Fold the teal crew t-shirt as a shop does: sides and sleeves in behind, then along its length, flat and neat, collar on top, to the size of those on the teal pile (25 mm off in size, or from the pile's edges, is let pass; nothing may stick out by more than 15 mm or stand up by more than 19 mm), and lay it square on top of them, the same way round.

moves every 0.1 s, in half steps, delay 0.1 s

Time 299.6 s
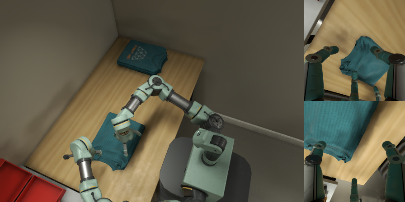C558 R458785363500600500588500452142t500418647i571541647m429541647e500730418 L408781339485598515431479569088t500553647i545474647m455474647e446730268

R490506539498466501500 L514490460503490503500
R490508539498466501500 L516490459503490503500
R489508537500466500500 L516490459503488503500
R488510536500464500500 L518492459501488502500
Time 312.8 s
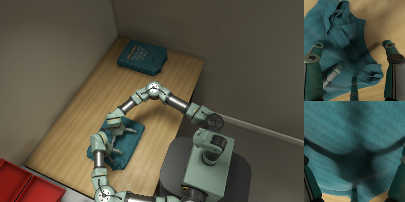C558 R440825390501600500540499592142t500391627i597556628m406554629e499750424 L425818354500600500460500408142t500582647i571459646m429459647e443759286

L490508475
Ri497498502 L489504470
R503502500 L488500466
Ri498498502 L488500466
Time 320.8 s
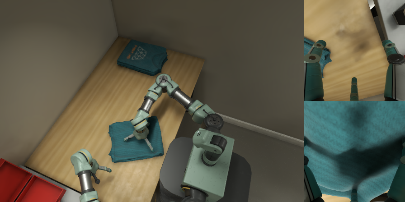C558 R477825382500600500599500512142t500391627i596555628m404555628e514755441 L413799324500600500460500408142t500582647i571459646m429459646e443746260

R538502493498530501500i499501500
R539502491499530498500
R538504493500530500500t500499500
R538504493498528501500
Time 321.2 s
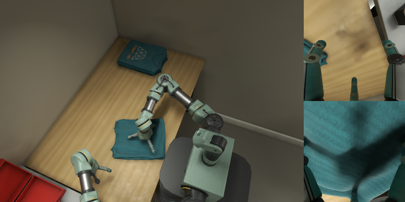C558 R482825381500600500600500495142t500391627i596555628m404556628e516757443 L413799324500600500460500408142t500582647i571459646m429459646e443746260

R536502494498528501500m502499501
R536502494498528501500
R536502494498528501500
R536504494498526501500t500501500
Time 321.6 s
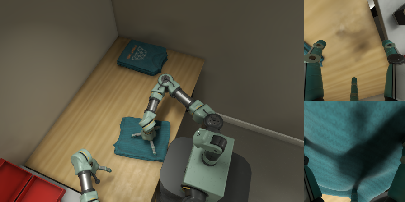C558 R488825380500600499598500480142t500390627i595555629m406554630e517759444 L413799324500600500460500408142t500582647i571459646m429459646e443746260

R533504494500526500500m499501499
R533504494501524502500m498501498
R532502495501518502500i500501499m498502498
R532502495501512502500
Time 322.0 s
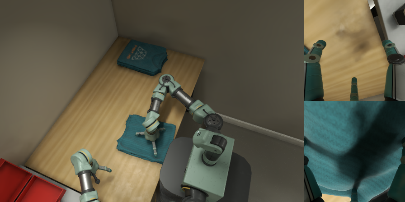C558 R493825379501600499594499466142t500391627i595555629m406554630e518761445 L413799324500600500460500408142t500582647i571459646m429459646e443746260

R531502493
R529502494
R529502494i502502498
R527502496
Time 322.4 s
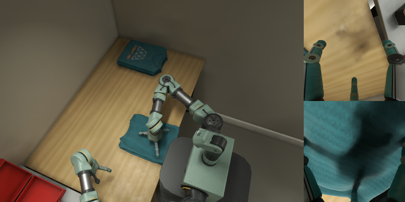C558 R498825378501600500592499461142t500391627i594554630m404555628e519762445 L413799324500600500460500408142t500582647i571459646m429459646e443746260

R525502495
R523502497
R523502497
R522502495
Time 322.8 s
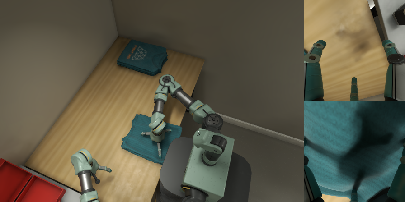C558 R501826377500600499592499461142t500391627i597556627m404555628e519763445 L413799324500600500460500408142t500582647i571459646m429459646e443746260

R520502496i499501500
R517502496
Ri499500501
Rm501501500
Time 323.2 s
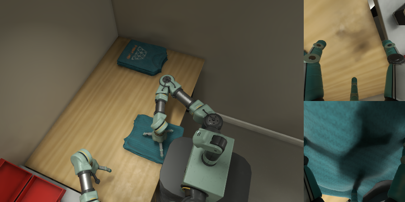C558 R504826377500600499592499461142t500391627i596556628m404555628e519763445 L413799324500600500460500408142t500582647i571459646m429459646e443746260

Ri499500501
Ri498500501
hold
R506500501 L503498500500502500500t500496500i496503500m504503500
R506494501i498500501 L503496497500506500500t500488500i489507500m511506500
R503486500 L505496493500510503500t500488500i489506500m510506500
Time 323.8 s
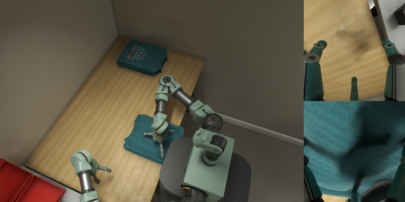C558 R505825377501600499592499461142t500391627i595555629m404555628e519763445 L413799324500600500460500408142t500579647i568461647m432461647e443746260

R503476500 L505494491498514504500t500490500i490506500m510506500
R501468502 L506494488498518504500t500494500i490506500m510506500
R499464506i501501499 L504494486498520504500t500495500i490506500m510506500
R496460508i502501499m499500500 L506494485498522504500t500495500i490506500m510506500
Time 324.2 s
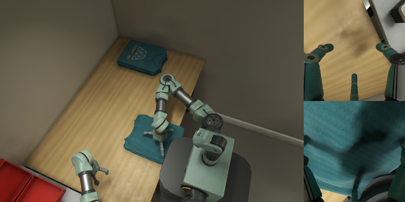C558 R505822377500600499592500461142t500391627i593555630m406556629e519761446 L414798322498600499452498412112t500566647i554469647m445469647e444745259

R496458511i502500499 L507494484498524507500t500493500i496502500m504502500
R493456513m499499500 L507492484498526507500t500492500i496502500m504502500
R491456518 L506492482498530507500t500492500m503502500
R488454523 L508492481498530507500t500501500i495503500m505503500
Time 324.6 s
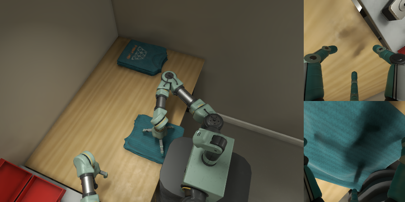C558 R504815379500600499592500461142t500391627i595555629m404555629e521756447 L414798319494600499440496420096t500558647i547473647m452472647e444744255

R487454529 L506492479496532508500t500490500i481511498m518511498
R484454534 L509492480496532508500t500497499i499500500m501500500
R482456538 L508492478496534508500t500500499i503498500m498498500
R480458542 L508492478496534508500t500501499i509495500m492495500
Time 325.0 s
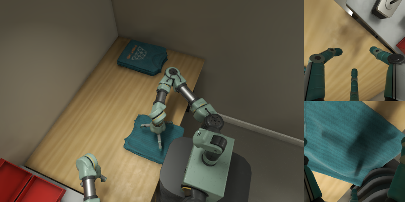C558 R501808384500600499592500461142t500391627i595555629m404555629e526751449 L415797316490599498426491433078t500551647i539477646m461477647e445742252

R477460547 L508492478496536508500i505498500
R476462553501500502500 L507490477496536508500t500499500
R474462557503500507500 L508490475496538508500
R474466560506502513500 L508490475496538508500
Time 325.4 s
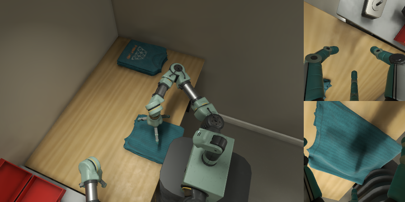C558 R496801393500600499592500461142t500391627i595555629m404555629e532746452 L416796312485599499414486450088t500553646i545474647m455474646e447741247

R471468562508502516500 L510492477496538508500
R470472565508500516500 L510492477498538510500
R470474568508500516500 L508492475498536510500
R470476568508500516500 L508492475496536508500
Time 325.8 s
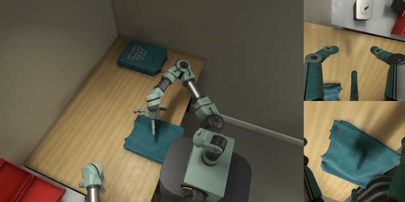C558 R491796404491600503591510461142t500391627i595555629m404555629e540742455 L417795309479598501406480471089t500553646i545474647m455474646e449740241

R470480568508500516500 L507492477496536508500
R470484568508500516500 L507492477496536508500
R470486568507500515500 L507492477496536508500
R473488565507500515500 L508492478496534508500
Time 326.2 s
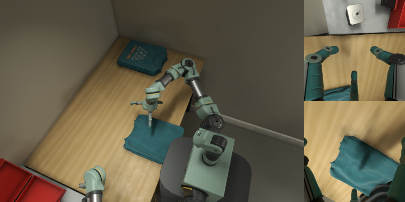C558 R485793416482598508590520461142t500391627i595555629m404555629e547742458 L418794305475597504403475492089t500553646i545474647m455474646e451740235

R475490564506500513500 L506492479498532507500
R477492560506500513500 L506492479498532507500
R479494556506500513500 L506492479498530507500
R481496549506500511500 L508492481498528507500
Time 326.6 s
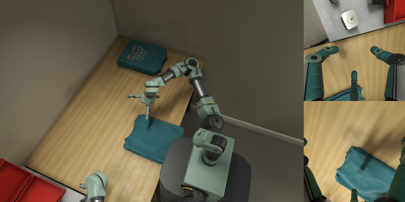C558 R480792427474596511588528462142t500391627i595555629m404555629e553743460 L418793301472596508405471512089t500553646i545474647m455474646e454740230

R484496544505500509500 L506492482498526507500
R486496537503500507500 L506494482498526507500
R490496523 L505494483497524505500
R496498511 L506494485498520504500
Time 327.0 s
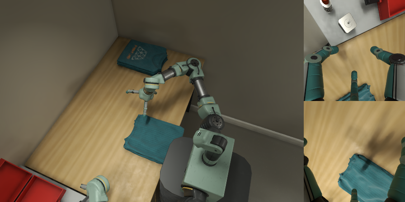C558 R477791434469594513587533463142t500391627i595555629m404555629e556744461 L419792298469595511409468527089t500553646i545474647m455474646e457740225

L506494488498518504500
L504496489500516503500
hold
hold
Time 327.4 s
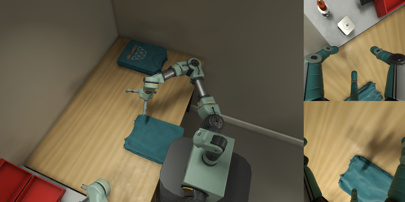C558 R477791435469594513586534463142t500391627i595555629m404555629e557745461 L420791296469594513413466537089t500553646i545474647m455474646e459741222

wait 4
R502496499
L502496499
hold
hold
L502498499
hold
hold
Rt500503504i497498503m504498503
Rt500512510i489494509m511494509
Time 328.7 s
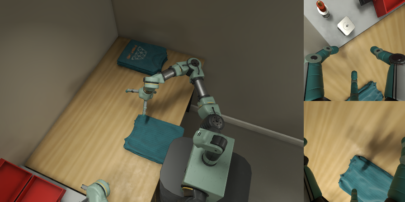C558 R477791435468594513586534463142t500391627i595555629m404555629e556744461 L419791296469594514414466538089t500553646i545474647m455474646e459741221

Rt500521516i481489515m519489515
Rt500522515i480488514m520489514
Rt500515509i485491509
Rm508495504
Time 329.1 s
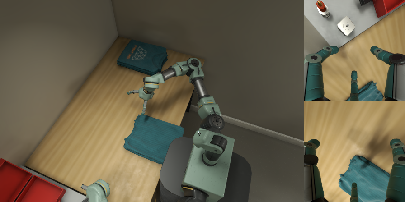C558 R477791435468594513586534463142t500410643i579546642m421546642e556744461 L419791296469594514414466538089t500553646i545474647m455474646e459741221

hold
hold
hold
B495499500
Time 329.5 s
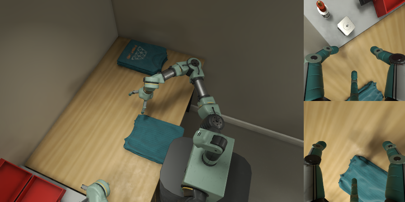C558 R477791435469594513586534463142t500418646i571541646m429541646e556744461 L419791296469594514414466538089t500553646i545474647m455474646e459741221

B487496499
B477493499
B468490499
B459488499
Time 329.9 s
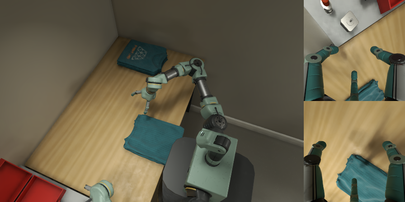C558 R483791434469594513586534463142t500418646i571541646m429541646e562744460 L425792296469594514414466538089t500553646i545474647m455474646e464741220

B452485498
B446483498
R500498500 B440482498
B436481498
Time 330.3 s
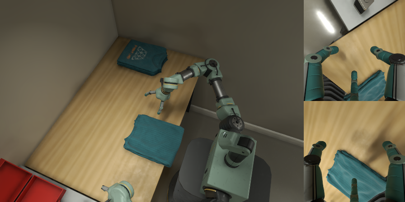C558 R506791433469594514586534462142t500418646i571541646m429541646e583744459 L447791294469594514414466538089t500553646i545474647m455474646e484741219

B433480497
B431479497
B431479497
B433480498
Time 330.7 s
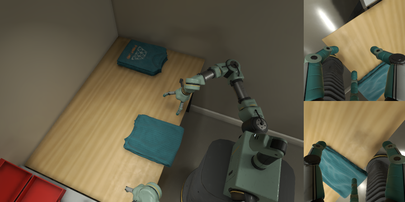C558 R536791430469594514586534462142t500418646i571541646m429541646e612744456 L477791292469594514414466539089t500553646i545474647m455474646e511741217

B436481498
B440482498
B445483498
B452485498
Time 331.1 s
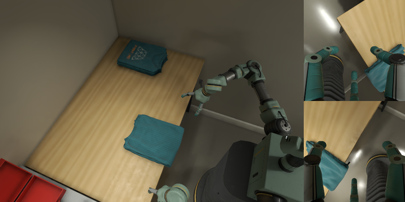C558 R564791428469594514586534461142t500418646i571541646m429541646e641744453 L504791290469594514415466539089t500553646i545474647m455474646e539741215

B459488498
B468491499
B477493500
L497500497500500500500 B487496500
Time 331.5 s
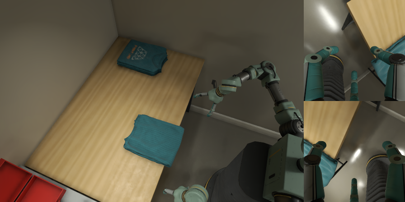C558 R581791427469594514585534461142t500418646i571541646m429541646e659744450 L521791289469594515415466540089t500553646i545474647m455474646e556741213

hold
hold
hold
hold
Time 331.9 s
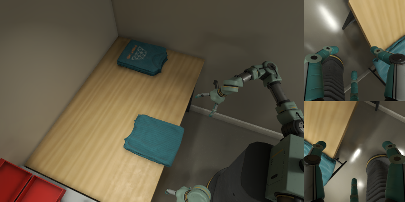C558 R582791426469594514585534461142t500418646i571541646m429541646e663744450 L522792289469594514415466540089t500553646i545474647m455474646e560741213

hold
hold
hold
hold
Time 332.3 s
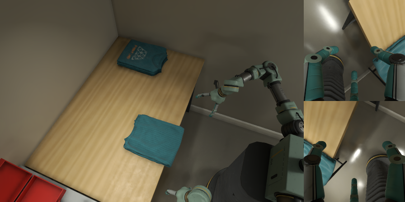C558 R583791426469594514585534461142t500418646i571541646m429541646e663744450 L522791289469594515415466540089t500553646i545474647m455474646e560741213

hold
hold
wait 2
L503498500500502500500
L502500506502504499500
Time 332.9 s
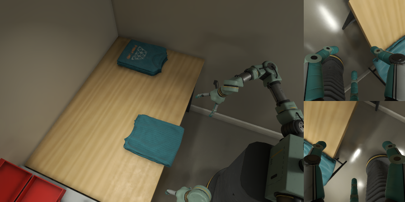C558 R583791426469594514585534461142t500418646i571541646m429541646e663744450 L522791289469594514415466540089t500553646i545474647m455474646e560741213

L506504513503508500500
L506506521504514499500
L510510528507518499500
L512512537509522498500e492504512
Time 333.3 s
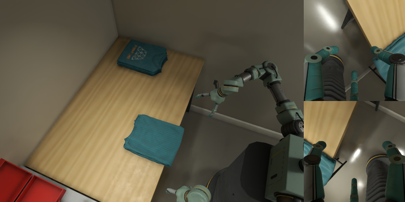C558 R583791426469594514585534461142t500418646i571541646m429541646e663744450 L523792291470594517416466543089t500553646i545474647m455474646e560742213

L515514544512526498500e492504512
L519514552512530498500e490506513
L523516556514532499500e489512514
L526518564519536498500e487516519
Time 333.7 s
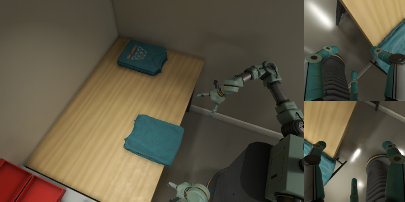C558 R583791426469594514585534461142t500418646i571541646m429541646e663744450 L525795298474593526423464553089t500553646i545474647m455474646e558742215

L531516570522538498500e487516516
L535516575527540499500e487522519
L540512581530540499500e487522516
L544510583533540499500e487522519
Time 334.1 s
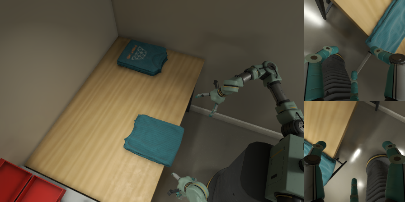C558 R583791426469594514585534461142t500418646i571541646m429541646e663744450 L530798310483589541435458564089t500553646i545474647m455474646e556745217

L548504587536540499500e485524523
L551500588541538500500e485528525
L549492589545536502500e486528521
L551486588548532502500e486530521
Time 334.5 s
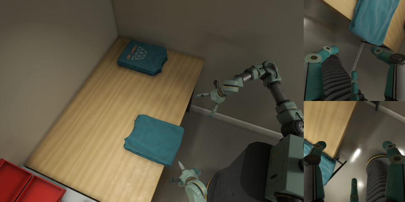C558 R583791426469594514585534461142t500418646i571541646m429541646e663744450 L538799326495579561451445568089t500553646i545474647m455474646e554749221

L546482586551528502500e486536521
L544474583554524503500e486540527
L537468578555518504500e487540526
L531464573556510506500e487540526
